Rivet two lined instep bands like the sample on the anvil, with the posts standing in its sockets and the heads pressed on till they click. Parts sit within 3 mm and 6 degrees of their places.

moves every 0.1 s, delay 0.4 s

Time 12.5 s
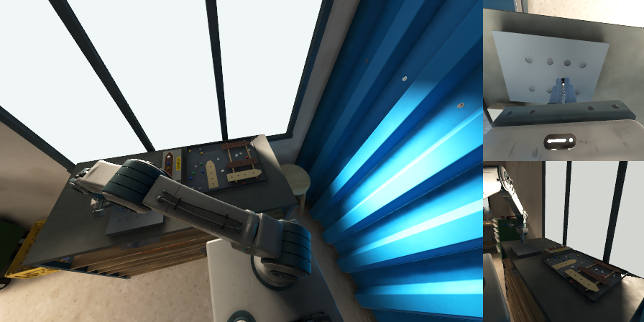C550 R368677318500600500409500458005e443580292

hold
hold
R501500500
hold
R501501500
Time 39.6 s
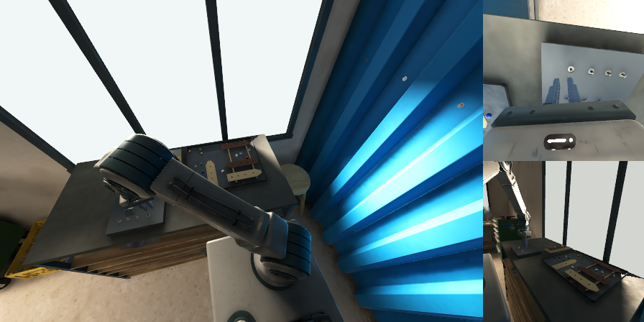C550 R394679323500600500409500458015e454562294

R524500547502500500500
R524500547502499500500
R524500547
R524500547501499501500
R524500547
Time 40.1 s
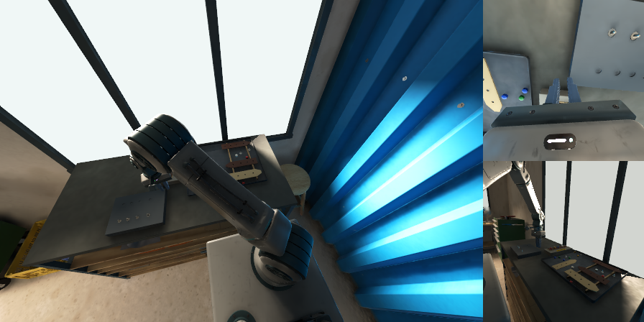C550 R407676349498600503410500457015e461560306

R524500547502499501500
R524503547
R524507546502500500500
R521514541502500500500
R517522531
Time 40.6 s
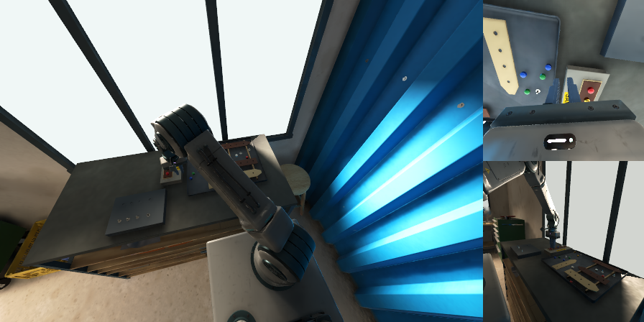C550 R419677374498600504410500456015e467562320

R510525519
R505524509
R501519502
R500514500
R500509500
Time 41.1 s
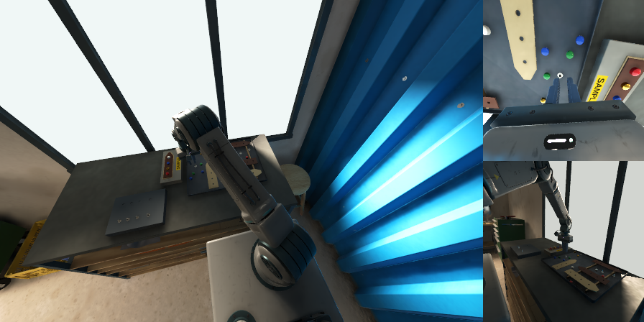C550 R430684394497600507411500455015e472570332

R500506500
hold
R501501500
hold
hold
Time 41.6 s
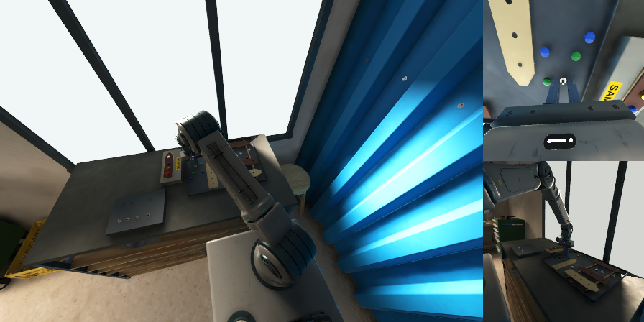C550 R430691395497600507411500455015e471576336

hold
R500500500500500500485
hold
hold
hold
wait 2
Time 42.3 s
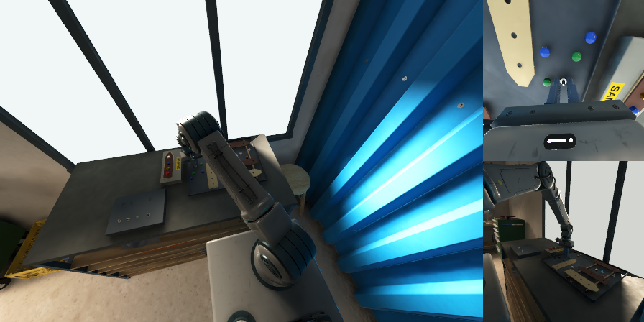C550 R430692395497600507411500455005e471577336

R500493500
R499485499
R494475495500499500500
R487470489
R475470479500498500500
R465476470500497500500
R459486464500497500500
R457494462500498500500
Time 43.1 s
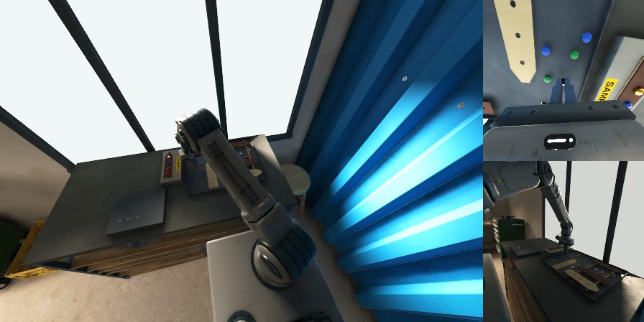C550 R430688395497600507411500455005e472573334

R456499462500498500500e476505476
R456500462500497500500e476507476
R457500463500497500500
R457500463500497500500
R457500463
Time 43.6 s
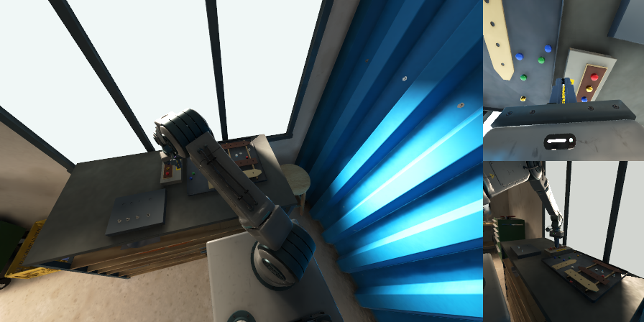C550 R412676379497600507413501451005e465568323

R456500462500498501500
R456500462500497501500
R457500462500497500500
R456501463500497500500
R457502463500497500500
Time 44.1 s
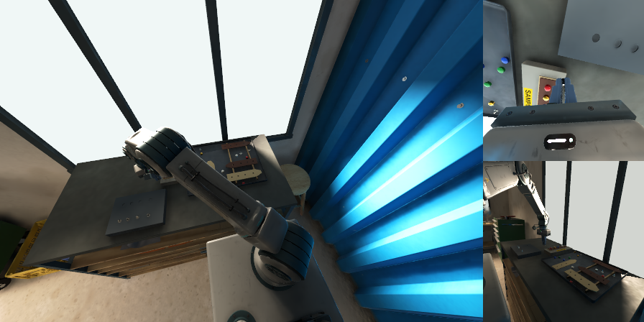C550 R390677360497600507415501447005e454573312

R461506466
R466510471500498500500
R476514479500498501500
R485515487500498501500
R493512494
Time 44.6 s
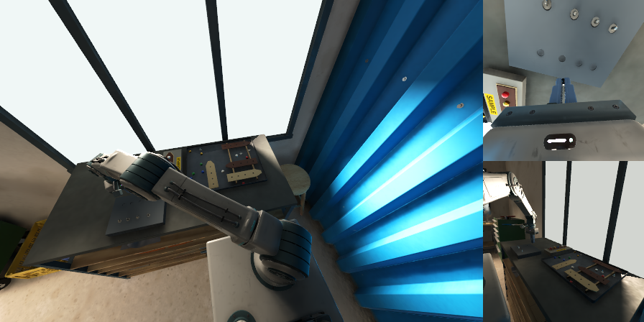C550 R368677340496600507418501443005e444585302

R498508499
R500503501
hold
hold
hold
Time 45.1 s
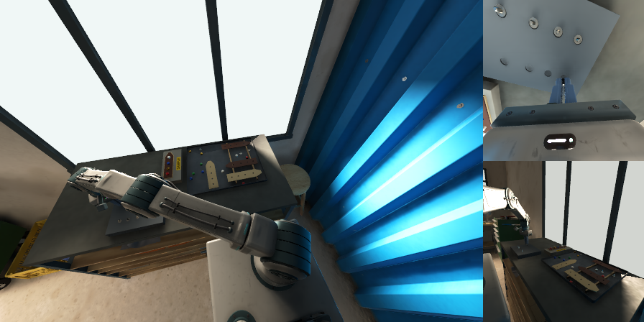C550 R357683330496600507419501441005e439600298

R500502500
R500504499
R500505499
R500504499
R501503500
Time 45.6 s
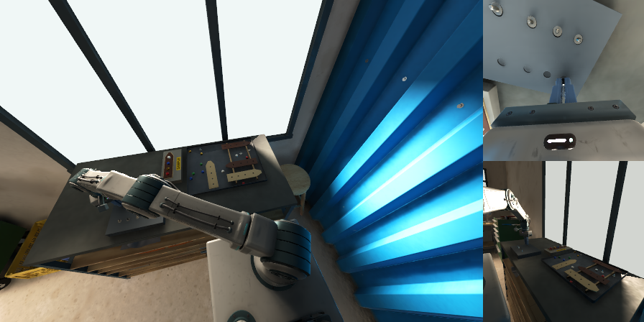C550 R357684330496600507419501441005e439600298

R501503500
hold
hold
R500501500500500499510
hold
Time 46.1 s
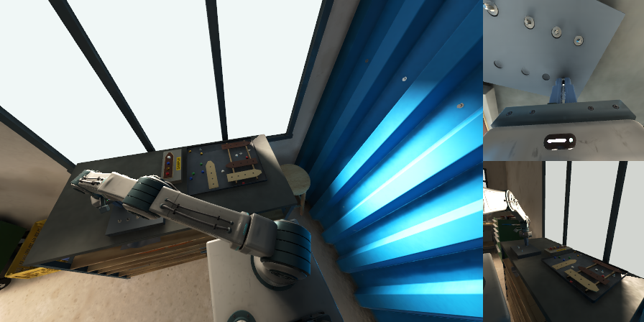C550 R357687330496600507419501441005e438602298

hold
hold
R500496501
R501490501
R506482504
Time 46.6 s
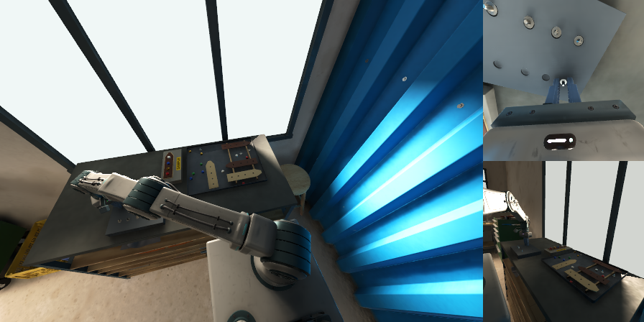C550 R357687330496600507419501441015e438603298

R516477510
R528479518499500500500
R540485525
R547492530
R549497531499501499500
R550499531
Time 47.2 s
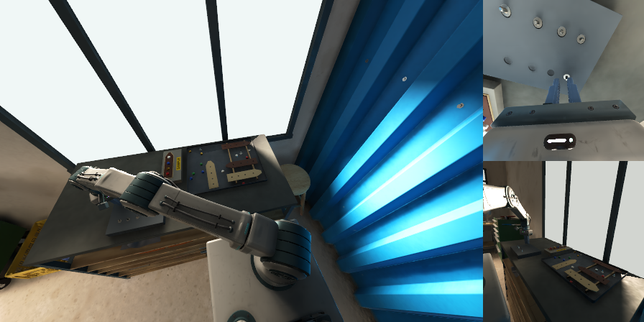C550 R359681332496600507420501441015e440595298

R549500531
R549499531
R549500531499500499500
R549500532
R549500532499501499500
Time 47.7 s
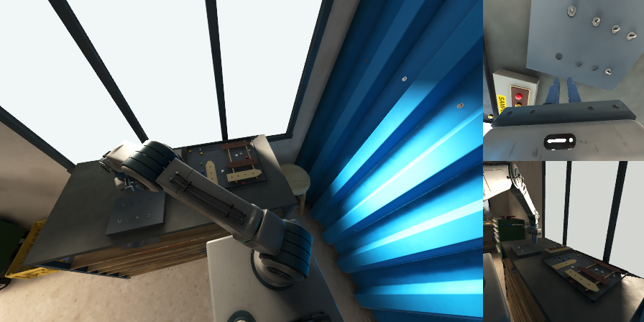C550 R379677345497600506419500441015e450574306

R550500531
R549499531e522490517
R549500531499500499500e522492517
R549499531
R550500532
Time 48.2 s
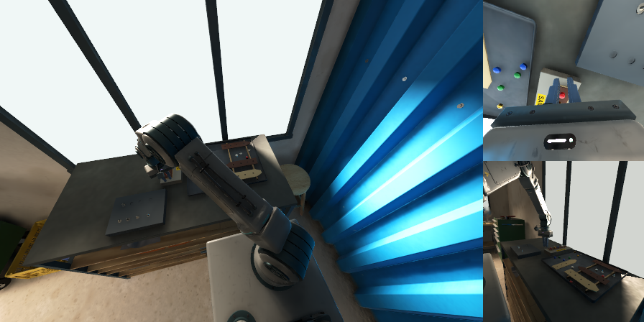C550 R407677363497600504419500442015e462565316

R550500532499501500500
R549500532
R549500531
R549500531500500499500
R549500531
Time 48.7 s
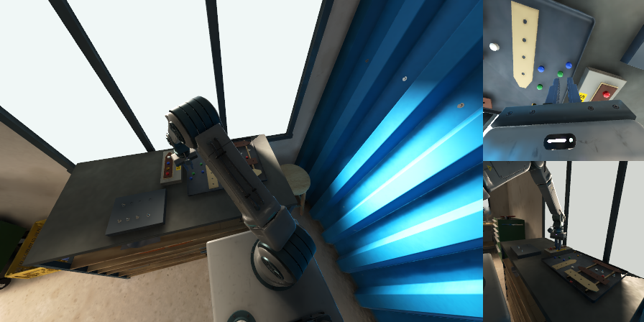C550 R432677379498600503419500442015e475560326

R549500531499501499500
R550500531
R550500532
R549500531499500499500
R549501531
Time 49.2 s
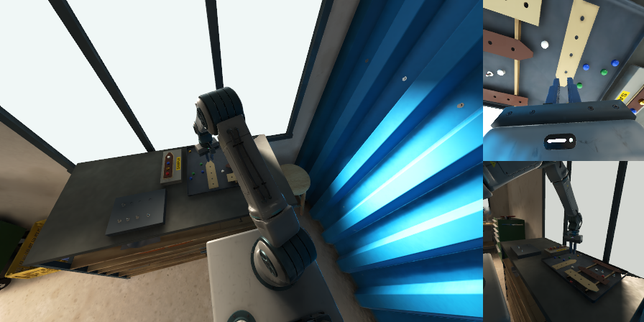C550 R457677396499600502418500442015e488559336

R548505531
R544512528
R535521522
R522526514
R509525507
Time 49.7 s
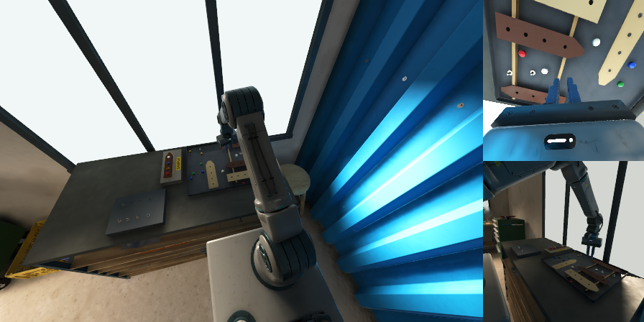C550 R482677412500600500418500443015e502563346

R502521502
R500515500
R500510499
R500506500
R500503500
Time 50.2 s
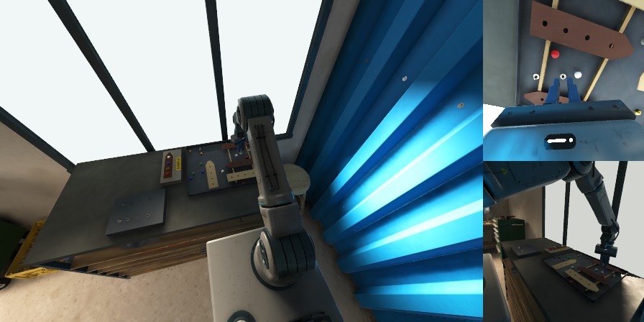C550 R497687422500600500418500443015e510573354

hold
hold
R500500500
hold
hold
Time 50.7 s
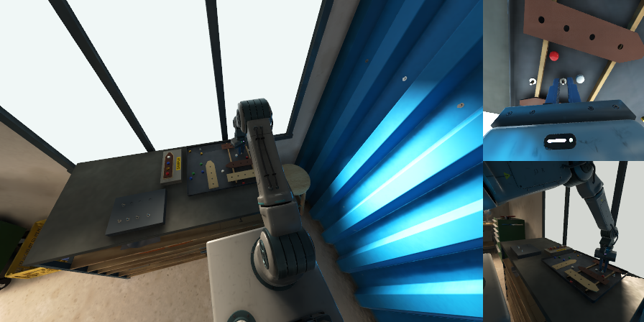C550 R498692422500600500418500443015e510577355

R500500500499501500485
hold
R500500500500500500500
hold
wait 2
R500494500
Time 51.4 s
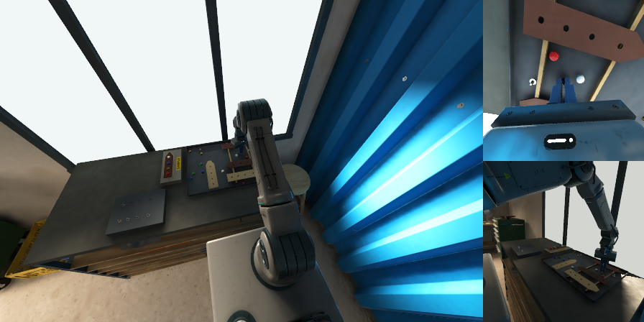C550 R498692422500600499417500444005e510577356

R499486499
R495476496
R488470492
R475470484
R464475477
R457485472
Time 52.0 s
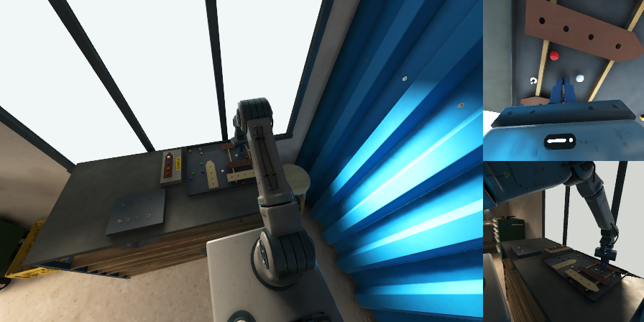C550 R498691422500600500417500443005e510575355

R455494470e472487481
R455499469
R454500470
R455500470
R455500470
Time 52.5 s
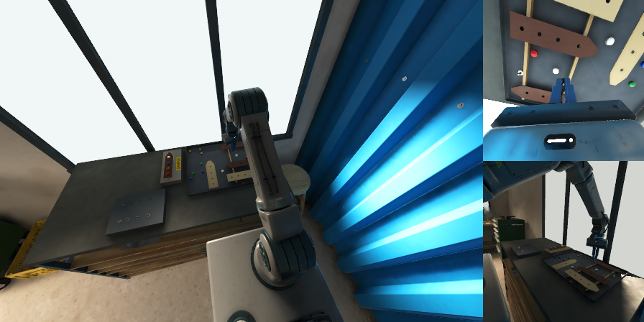C550 R486677414500600500417500443005e503564346

R455499470
R455500470
R455500470
R454500470
R454500470
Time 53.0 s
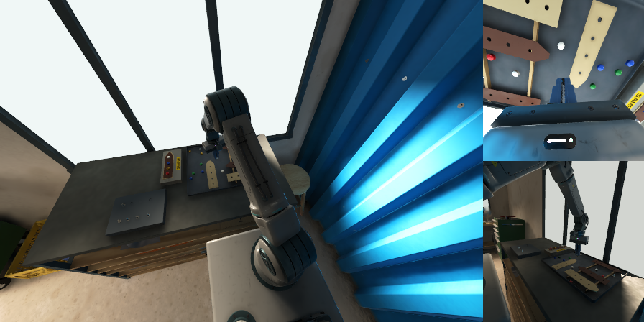C550 R461677397500600500417500444005e489560337

R455500470
R455500470
R455500469
R454500470
R454500469500499500500
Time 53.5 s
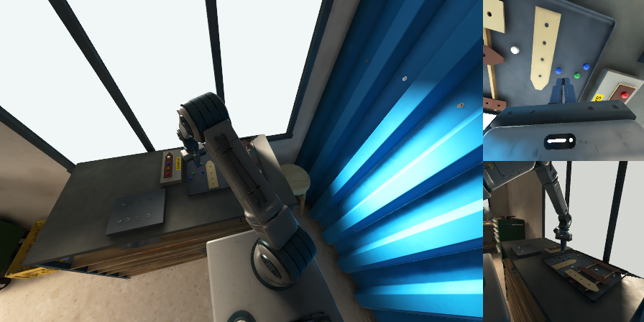C550 R437677381500600500417500443005e477560328

R454500469
R454500470
R455500470
R455500470
R455500470
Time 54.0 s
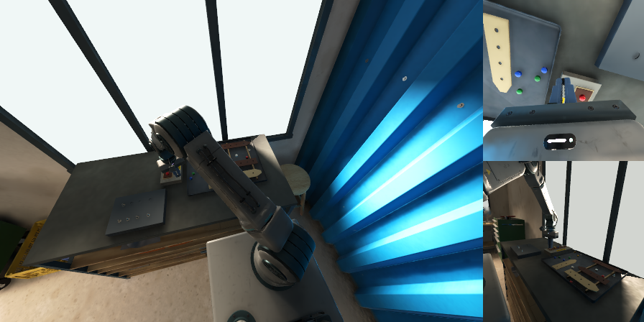C550 R414677365500600500418500443005e465564319

R455500471
R455501470
R456502470
R459506473
R465510477
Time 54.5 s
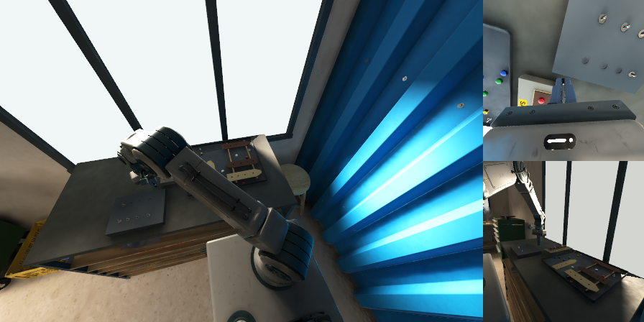C550 R391677349501600500418501443005e454571310

R475514484
R485514490
R493512496
R498508499
hold
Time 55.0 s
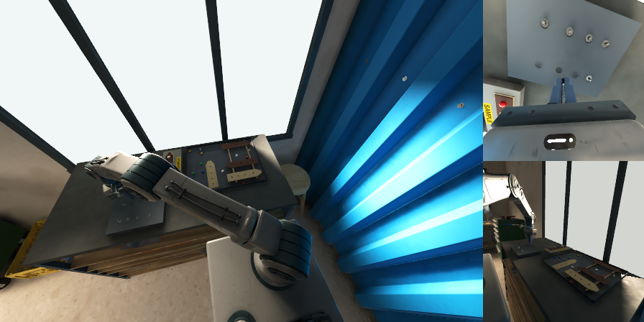C550 R370679335501600500418501443005e444587303

hold
hold
hold
R500502500
R500503499
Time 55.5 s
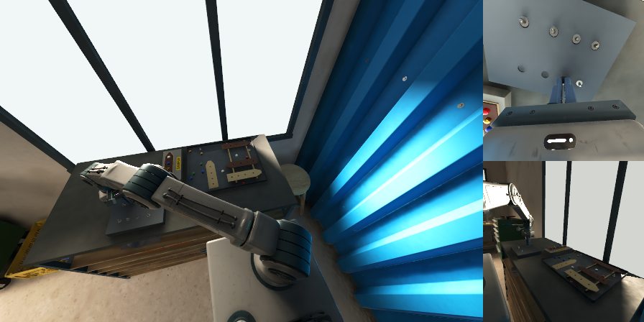C550 R365684332500600500418500443005e441593302

R500504499
R500504499
R500504500
R500503500
hold
R500501500
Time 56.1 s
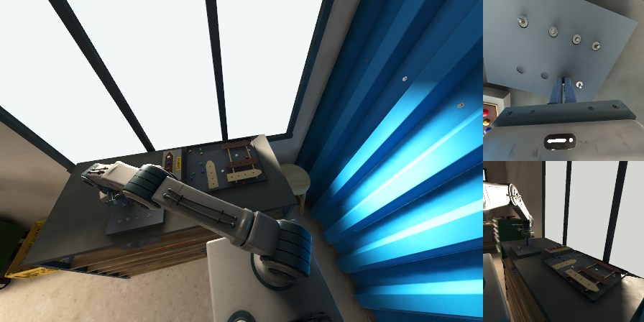C550 R365685332500600500418500443005e441594302

hold
hold
R500501500500500500510
hold
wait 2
R501496500
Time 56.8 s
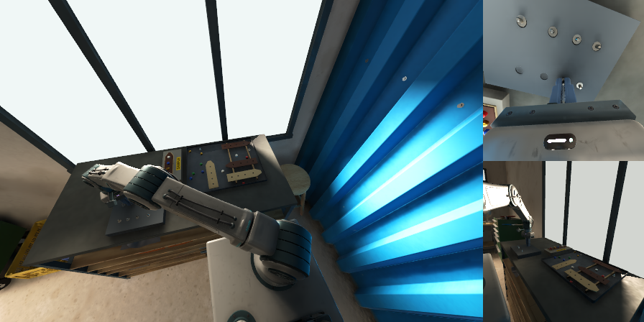C550 R365686332500600500418500443005e441595302

R500490500
R504483506
R510479514
R519479527501500501500
R526485537502501501500
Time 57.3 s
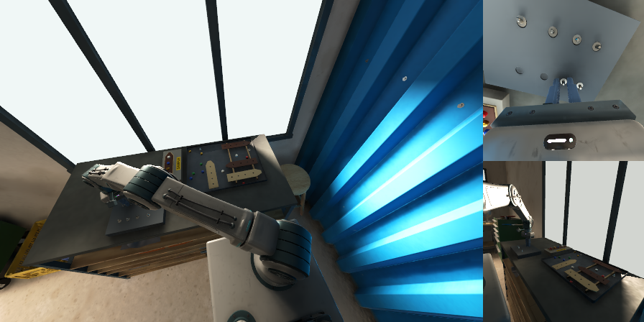C550 R365686332500600500418500443015e441595302

R530492544502501501500
R532497546502501501500
R532499546502501501500
R532500546502501501500
R532500546502501501500
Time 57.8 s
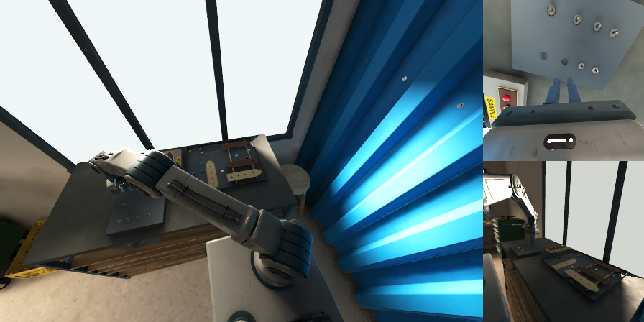C550 R373677344499600502418500443015e445585306

R532500546502501501500
R531499545502501502500
R531499546e515500520
R531500546502500501500e515502520
R531500546503501501500
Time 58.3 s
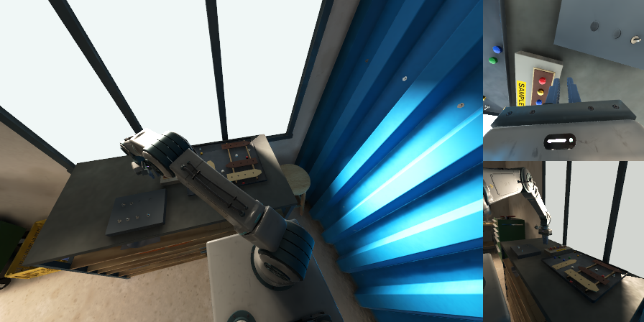C550 R389677368497600505417500445015e454579317

R532500546
R532499546502501501500
R532500546502501501500
R532500546502501502500
R532501546502501502500
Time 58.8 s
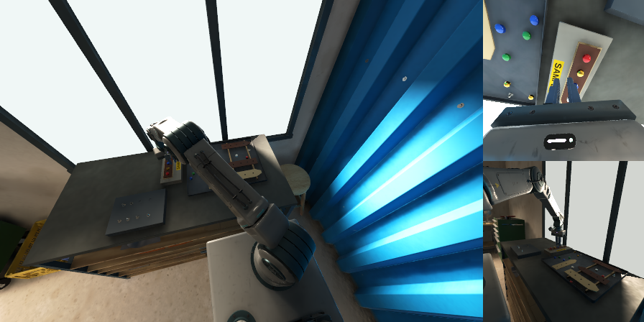C550 R405677392495599509416500446015e462579328

R532504546502501501500
R529509542502501501500
R525516536502501501500
R518520526502500501500
R510521516502500501500
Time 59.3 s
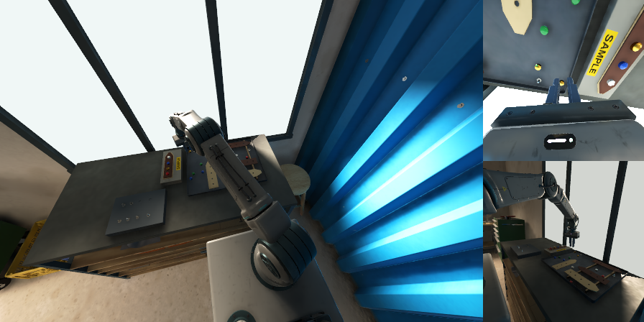C550 R421677416492599512415499447015e472585341

R504517507
R502511503
R501505501
hold
hold
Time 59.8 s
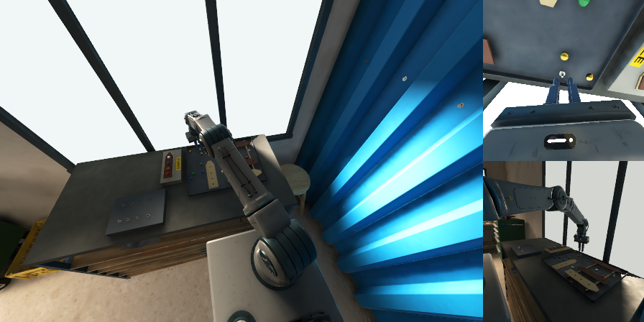C550 R431685430491599514415500448015e478598350

hold
R501505500
R501510499
R500511499
R499507500
R500504500
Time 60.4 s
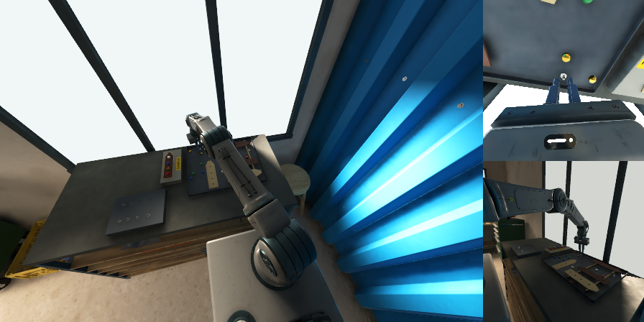C550 R431688430491598515415500448015e479600350

R500503500
hold
hold
hold
R501500500500500500486
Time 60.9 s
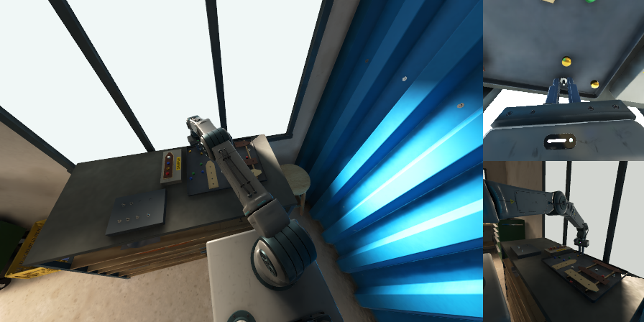C550 R431692430491598515415500448015e478603351

hold
hold
hold
hold
hold
R500493500
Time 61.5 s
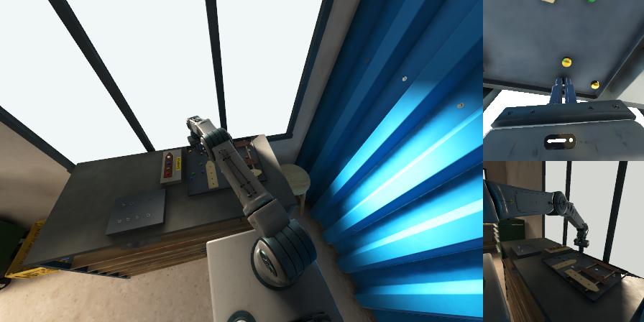C550 R431692430491598515415500448005e478603351

R499485499
R496474493
R491469485
R482469472
R476476460
R472486452
R471494451500501500500
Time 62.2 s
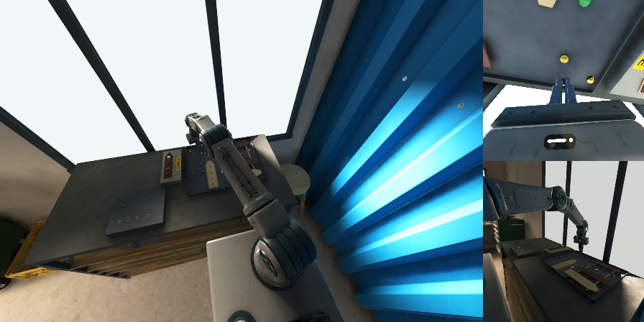C550 R430685428491598515415500448005e478598349

R470500451
R470500450
R471500450
R471499451
R471500451
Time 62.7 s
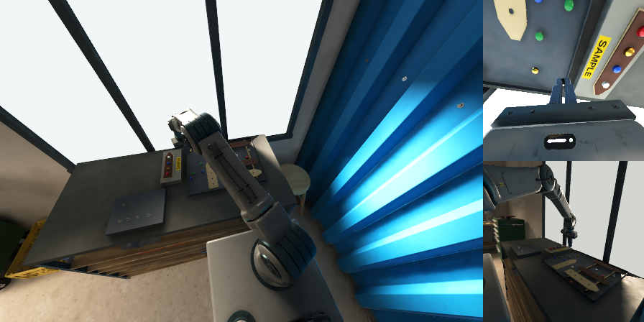C550 R417677407491598515414500449005e471579337

R470500450
R471501450
R470500450
R470499450500501500500
R470500450
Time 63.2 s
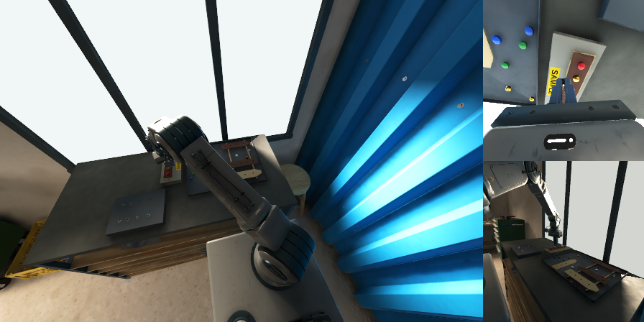C550 R402677381491598515414500449005e462571323

R471501450
R471502451
R473505455
R477510461
R483514472
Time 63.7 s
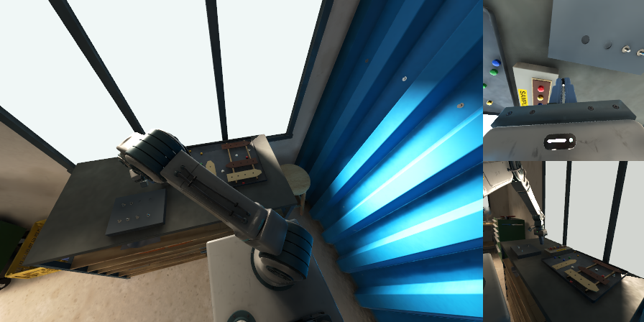C550 R387677355491598516414500449005e454569307

R490515483
R495511493
R499507498
R500504500
hold
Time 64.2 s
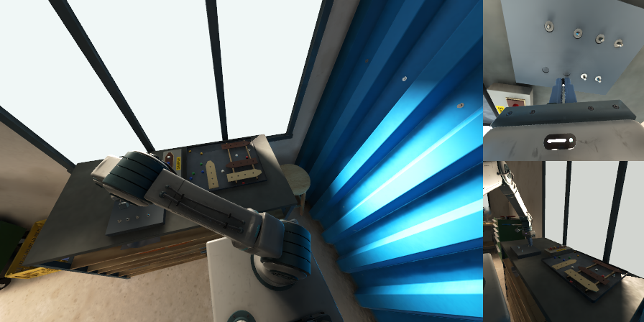C550 R376681336491598516414500449005e447573295

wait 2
R500501499
R500503499
R500504499
R500504500
R500503500
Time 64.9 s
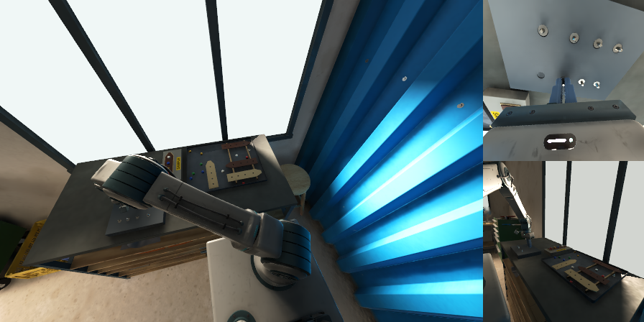C550 R375684335491598515414500449005e445576294

R500503500
hold
hold
hold
hold
